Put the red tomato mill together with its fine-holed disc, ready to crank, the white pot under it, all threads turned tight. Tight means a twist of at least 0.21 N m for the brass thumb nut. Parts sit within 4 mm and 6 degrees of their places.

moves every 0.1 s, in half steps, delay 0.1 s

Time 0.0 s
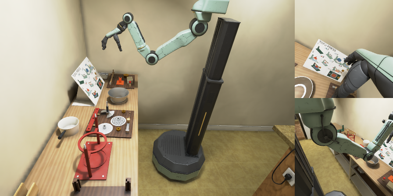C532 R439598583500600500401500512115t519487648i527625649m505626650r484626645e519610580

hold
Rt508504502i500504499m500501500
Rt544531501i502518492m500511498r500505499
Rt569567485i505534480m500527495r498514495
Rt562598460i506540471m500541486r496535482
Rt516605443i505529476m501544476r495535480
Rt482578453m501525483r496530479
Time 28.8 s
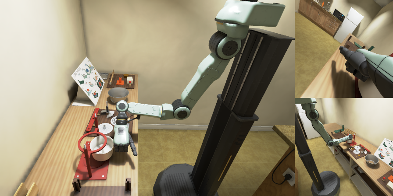C532 R481693405505598482502481402000t580614595i530551568m506553564r484553566e557639448

R466510487495502497500
R469512487493500498500
R476516489496500498500
R485518494
R494518499
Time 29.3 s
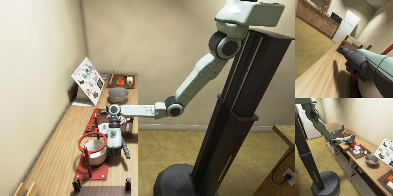C532 R473697401509597477501477403000t580614595i530551568m506553564r484553566e547635447

R500510500
R500502500
Rr500501498
hold
hold
hold
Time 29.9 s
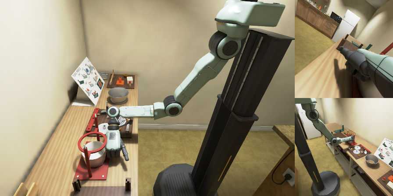C532 R473699401508597477501477403000t580614595i530551568m506553564r484553566e547635447

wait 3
Ri499500503m500499503r500499503
R500498500i499504527m500501529r500501527
Ri499529551m500523558r499526555
Ri501541549m500549562r499544555
R500500500499500498500i501538530m500548541
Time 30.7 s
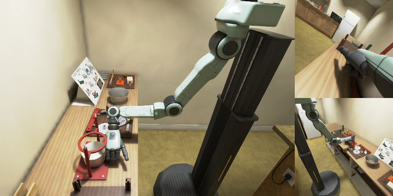C532 R473699401508597477501477403000t579614595i529571616m506569619r484570617e547635447

Rm500529512r499522510
Ri501511503m500511503r499507502
R500498500m500504501
R500484503i500505501
R498468507
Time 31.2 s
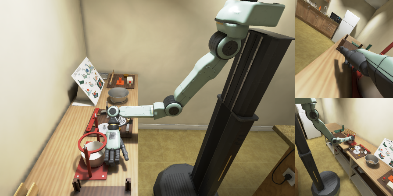C532 R473697402508597477501477403000t579614595i530596626m506601633r482594627e547635447

R496456508
R495444509
R494426508
R498416507
R517436505
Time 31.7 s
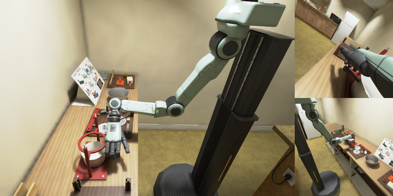C532 R474682404507597477501477403000t579614595i530597626m506601633r482595627e550636448

R521442501
R518454500
R514470501
R508486501
hold
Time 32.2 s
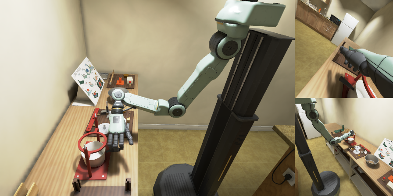C532 R478672404508597477501477403000t579614595i530597626m506601633r482595627e553638448

hold
hold
Rt509489506i500503507m500502501r500499499
Rt513457528i500512519m500507507r501487496
Rt494420548i501526521m501515513r502470484
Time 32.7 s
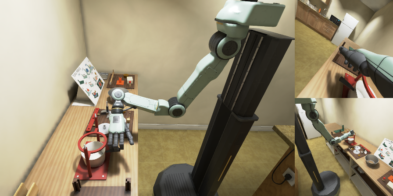C532 R478672404508597477501477403000t587603604i530602634m506603635r482592626e553638448

Rt450396547i501524515m502517513r503459463
Rt434412527m502516509r503467460
Rt448448507i500502501m501510504r502484471
Rt477475497i500499501r501495488
Rt490490497r501499495
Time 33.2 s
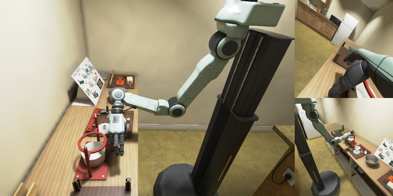C532 R478672404508597477501477403115t528491649i531625649m508625649r486549582e553637448

Rt492496498
R499498498503500503500t494504501i500495501m500497500
R495492497506502508500t497508501i500491500m500493500
R493486495513504513500t499511501i500489500m500490500
R488488495522504518500t499510500i500490500m500489500
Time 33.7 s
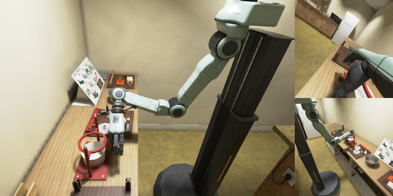C532 R477670404503598482500482402104t520495649i531616650m508619649r487548580e554638447

R485494494527504517500t500510499i500490500m500489500
R486502496524504514500t500510500i500489500m500489500
R487512497516502510500t500511500i500489500m500489500
R493528498507502505500t500511500i500489500m500489500
R496538501t500512500i500489500m500489500
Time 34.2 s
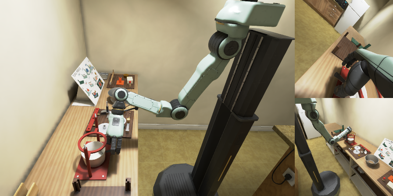C532 R473673403491600500498500400071t519511649i531600650m508602650r487548580e555638444

R498540501t500510500i500489500m500489500
R498532501t500510500i500494500m500489500
Rt500509500i500495500m500495500
R500502500t500502500i500496500m500495500
R500500500t500502500m500497500
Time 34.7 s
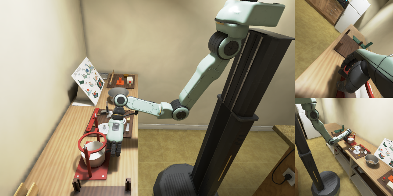C532 R473679404491600500498500400045t520525649i531588650m508589650r487548580e557639444

Rt500502500m500498500
Rt500499500
Rt500502500i500497500m500497500
Rt500504500i500495500m500496500
Rm500496500
Rt500505500i500495500m500496500
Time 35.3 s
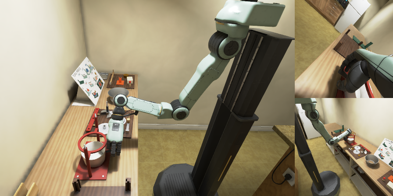C532 R473680404491600500498500400037t520527649i531583650m508584650r487548580e557639444

Rt500504500i500495500m500496500
Rt500504500m500496500
Rt500504500i500495500m500496500
Rt500505500i500495500m500496500
Rt500505500i500495500m500496500
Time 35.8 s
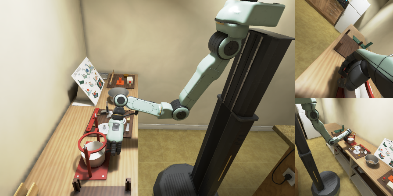C532 R473680404491600500498500400025t520533649i531576650m508578650r487548580e557639444

Rt500505500i500495500m500496500
Rt500505500i500495500m500496500
Rt500505500i500495500m500496500
Rt499500500i500499500m500495500
Rt500507498i499497499m500498499r500500499
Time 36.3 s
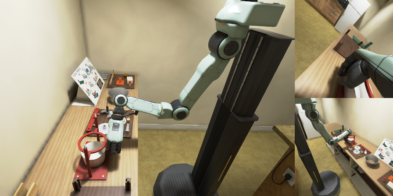C532 R473679404491600500498500400015t520538649i531570651m508573650r487548580e557639444

Rt501514496i499494498m500496498r500500496
Rt502520494i498492497m500494497
Rt502518494m500493497r500500496
Rt502518494i498490496m499491496r500500497
Rr500500497
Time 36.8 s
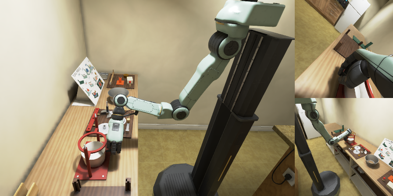C532 R473680404491600500498500400012t520540648i530570650m508573650r487549575e557639444

Rr500500497
Rr500501497
hold
Rm500492497r500501497
hold
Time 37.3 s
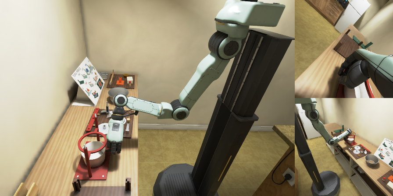C532 R473680404491600500498500400012t520540648i531570650m508572649r487549571e557639444

Rr500501497
hold
hold
R503500497r499501499
R505500496500502500500
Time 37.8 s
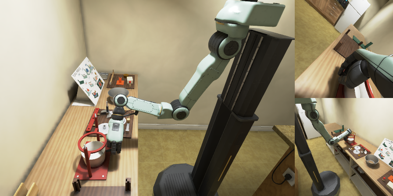C532 R473680404491600500498500400012t520540648i531570650m508572649r487551568e557639444

hold
R502498499
hold
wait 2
R501500502
R503500500500502500500
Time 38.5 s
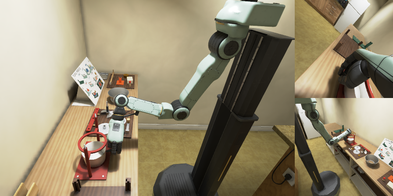C532 R473679403491600500497500400012t520540648i531570650m508572649r486551567e558639444

hold
hold
hold
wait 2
R500498500t501509498i499495499m500496499
Rt499500500i500499500m500499500
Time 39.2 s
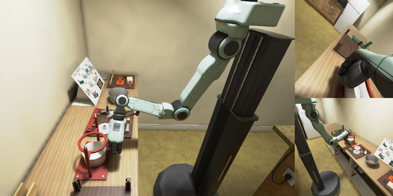C532 R474679403491600500496500400013t520540649i531570650m508573650r486551567e558640444

Rt500499500i500501500m500501500
hold
Rt500500499i500501500m500501500
Ri500501500m500501500
Rt500496500i500505500m500505500r500500501
R500496500t500491500i500511499m500509500r500498506
R503478500t500489500i500513500m500511500r501497508
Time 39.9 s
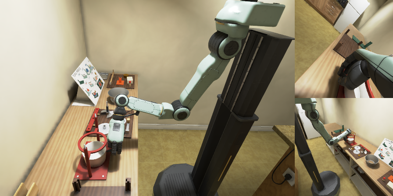C532 R473679403491600500496500400024t520534649i531576650m508578650r486551569e558640444

R504458502502500499500t500488500i500513500m500511500r501497508
R508446506502502499500t500491500i500510500m500509500r500499506
R510440515500504500500r500500504
R510438538497516503500r500500503
R512438562494528505500r500500502
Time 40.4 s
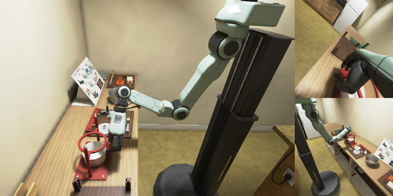C532 R475664407490599500490499400050t519522648i531591650m508591650r487548579e558640445

R518446579492534506500
R517454587494536508500
R514468592494536508500
R510482598492536506500
R510496603492536506500
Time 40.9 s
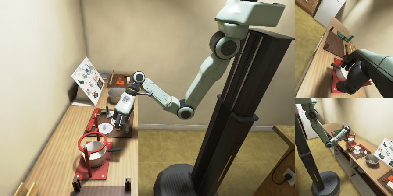C532 R479653431482598497459489410051t519521648i531591650m508591650r486548580e570643452

R509502606494536508500
R509504606495536507500
R508504605495536507500
R508504605494536508500
R508504605494536508500
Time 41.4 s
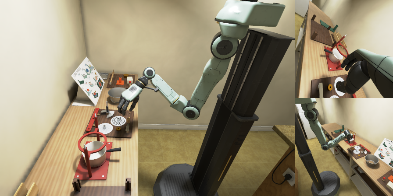C532 R481653460474596497432479430051t519521648i531591650m508591650r486548580e581646455

R509504606495536507500
R508504607495536507500
R506504606494538508500
R508504605494538508500
R509504606495536507500
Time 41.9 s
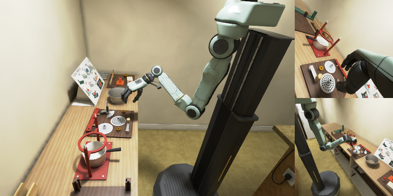C532 R483653489466594500414469458051t519521648i531591650m508591650r486548580e586646457

R509504606495536507500
R508506605494538508500
R508506605494538508500
R505508604494536508500
R501514602494536508500
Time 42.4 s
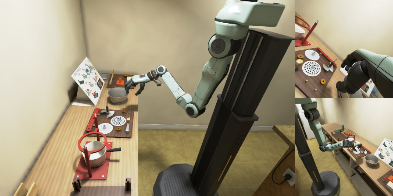C532 R485654518460592505408461492051t519521648i531591650m508591650r486548580e586646461

R496528596495538507500
R489540591495538507500
R483550581495536507500
R482554569495532507500
R481550546498520504500
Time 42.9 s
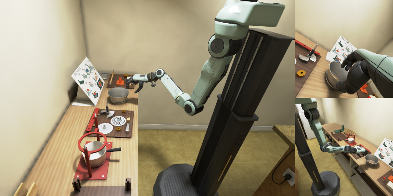C532 R482665542457590512414456524051t519521648i531591650m508591650r486548580e584645465

R483540524
R491522508
hold
R500502500
hold
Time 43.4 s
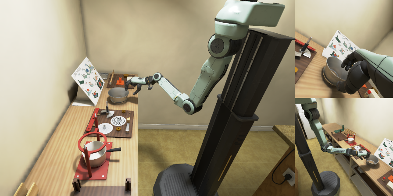C532 R480670545457589514415455527051t519521648i531591650m508591650r486548580e583644466

hold
hold
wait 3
R491516502t500504500i500497500m500496500
R484532505498500501500t500505500i500496500m500495500
R479540506t500505500i500496500m500495500
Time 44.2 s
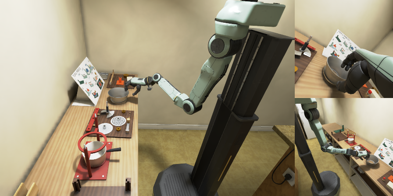C532 R478674546457589513415455527046t520524649i531589650m508588650r486548580e582644467

R478544505t500504500i500496500m500495500
R483538504t500504500i500496500m500495500
R487526503i500496500m500495500
R494512502t500504500i500496500m500495500
Rt500504500i500496500m500495500
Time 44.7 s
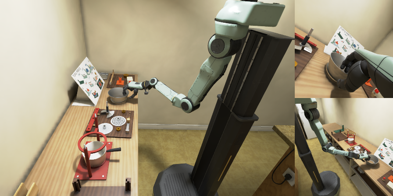C532 R474683547457589513415455527034t520529649i531583650m508581650r486548580e579643469

R500500500t500504500i500496500m500495500
Rt500504500i500496500m500495500
Rt500504500i500496500m500495500
Rt500504500i500496500m500495500
Rt500504500i500496500m500495500
